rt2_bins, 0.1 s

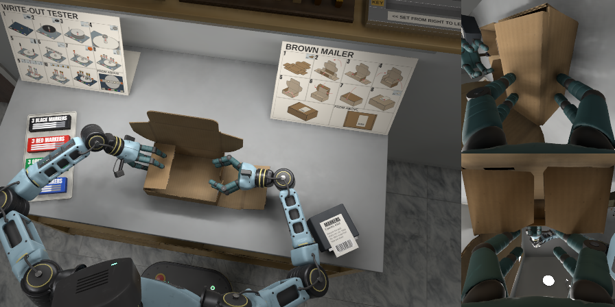R 478 -110 919, -1 98 -18, -100 -1 0, 53, tips 19 -34 131, 19 34 131, -19 34 131, -19 -34 131. L 491 103 898, 1 -68 -73, -1 73 -68, 61, tips 18 35 131, 19 -42 131, -19 -41 131, -19 36 131. Base. Camera 122 -240 2165, 33 7 -94, 17 -99 -2

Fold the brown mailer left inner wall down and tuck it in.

0 128 128 128 128 128 128 131 128 128 128 128 128 128 128 128 128 128 128 128 128 127 126 139 127 128 125 128 127 128 128 128 128 128 128 128 128 127 128 128 128 128
